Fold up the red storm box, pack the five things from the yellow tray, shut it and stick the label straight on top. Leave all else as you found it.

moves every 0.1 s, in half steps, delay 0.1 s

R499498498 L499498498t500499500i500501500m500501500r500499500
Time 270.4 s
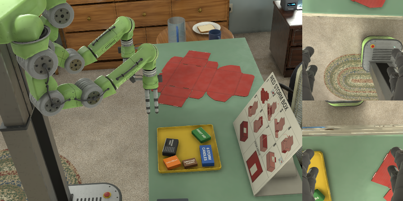C536 R477769615500600500498500600126t518426647i518574647m482574647r482426647e416721569 L449769686500600500501500400126t518574647i518426647m482426647r482574647e386728646

R519498483497496492500t500506500i500494500m500494500r500506500 L511496491502522496500t500494500i500506500m500506500r500494500
R550496457489488479500t500512500i500489500m500489500r500511500 L531492479506556491500t500488500i500512500m500512500r500488500e503506500
R575494437483482471500t500511500i500489500m500489500r500511500e500502493 L547488469507582487500t500489500i500512500m500512500r500488500e506512501
R581490431481480469500t500509499i500489499m500489499r500510499 L550486467507588487500t500491500i500511500m500511500r500489500
R581486431479480469500t500506500i500489500m500489500r500511500 L550488467506588485500t500494500i500511500m500511500r500489500
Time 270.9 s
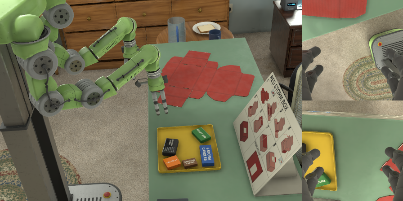C536 R489769606515599492490509599109t518438647i518562647m482562647r482438647e417722568 L456768682507600502461505408107t518562647i518438647m482438647r482562647e387730646

R579482429476480468500t500505500i500489500m500489500r500511500 L550488470506588485500t500495500i500511500m500511500r500489500
R578476430474480469500t500505500i500488500m500488500r500512500 L550488470508590484500t500495500i500511500m500511500r500489500
R575470430474480469500t500507500i500489500m500489500r500511500 L550486470508590484500t500493500i500511500m500511500r500489500
R572464430473478471500t500508500i500489500m500489500r500511500 L550488470506590485500t500492500i500511500m500511500r500489500
R570462427468480471500t500508500i500488500m500488500r500512500 L550488470506590485500t500491500i500512500m500512500r500488500
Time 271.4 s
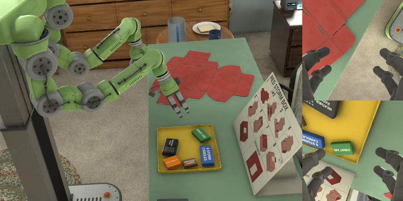C536 R510763588542588478478533592082t518447647i518545647m482545647r482454647e418723565 L470765674520598498409518464082t518552647i518454647m482454647r482546647e391734648

R567456429465480471500t500509500i500488500m500488500r500512500 L551488471511588484500t500491500i500512500m500512500r500488500
R564452429464480472500t500509500i500488500m500488500r500512500 L551488471515586483500t500491500i500512500m500512500r500488500
R562446430462480474500t500509500i500495500m500495500r500505500 L550488470521584481500t500492500i500505500m500505500r500495500
R558442431461480475500t500510500i500495500m500495500r500505500 L549486468526584478500t500490500i500505500m500505500r500495500
R553436431456480476500t500512500i500497500m500497500r500504500 L549486468530584477500t500488500
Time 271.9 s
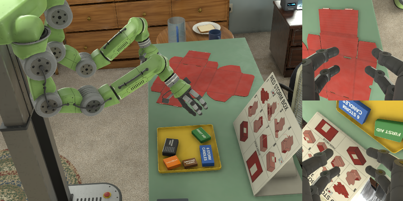C536 R528751570565567463474565572054t518461647i518531647m482531647r482468647e418725562 L484762667529595491414530540054t518539647i518469647m482469647r482531647e399737650

R548432431455480477500t500504499i500491498m500491498r500509498 L549486468530584477500t500496499i500509498m500509498r500491498
R545428433451482479500t500515496i500475492m500475492r500525492 L550488470530582477500t500485496i500525492m500525492r500475492
R543424437447482480500t500503500i500501500m500501500r500499500 L550488470529582475500t500498500i500502500m500502500r500498500
R538418441441482479500t500511498i500491498m500491498r500509498 L550488470529582475500t500499501i500493502m500493502r500507502
R533416444439482479500t500496502i500513504m500513504r500487504 L550488470529582475500
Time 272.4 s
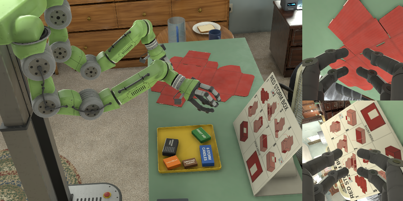C536 R541732553581535454479592533027t518475645i518518644m482518644r482482644e419727558 L498759659542590490471524593027t518525646i518482644m482482644r482518644e405740650

R528412448433482481500 L551488471531582474500i500493501m500493501r500507501
R524408452428482485500 L551488471531582474500
R517408459421484485500 L536490478524562482500
R511408469413484486500 L516494488511532491500
R505414481406486489500 Le507510502
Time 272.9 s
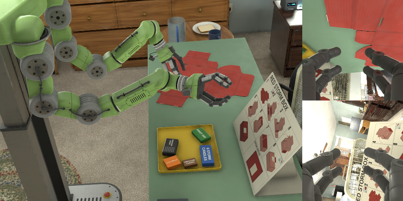C536 R548708541591494458492595469040t518472647i518528647m482528647r482472647e417729553 L510757652549585481536500593040t518528647i518472647m482472647r482528647e412740650

R500422490406488492500
R498448497428492495500
R499476498465496497500
hold
R497498500
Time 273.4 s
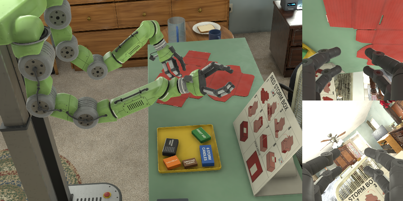C536 R549694540593471476499563422040t518472647i518528647m482528647r482472647e416730548 L510757652549585480537500593040t518528647i518472647m482472647r482528647e413741651

hold
hold
R496498498
R495496496 L494496499
hold
R496496498
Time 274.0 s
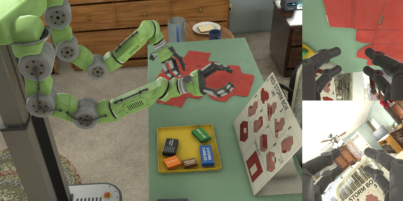C536 R549694540592470476500563422040t518472647i518528647m482528647r482472647e416730548 L509757652549585480537500593040t518528647i518472647m482472647r482528647e413741651

hold
hold
R498488540482484499500
R498478580462470496500
R495480602454462495500
R492486604455460494500
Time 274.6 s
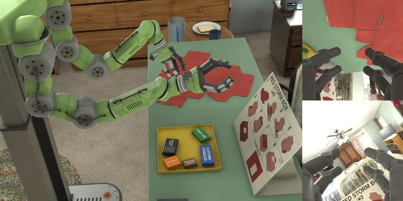C536 R549692548594468489508553416040t518472647i518528647m482528647r482472647e415730548 L509757652549585480537500593040t518528647i518472647m482472647r482528647e413741651

R486498604456460496500
R481506603454460495500
R474516601452460496500
R467524598448462494500
R461536590440466491500
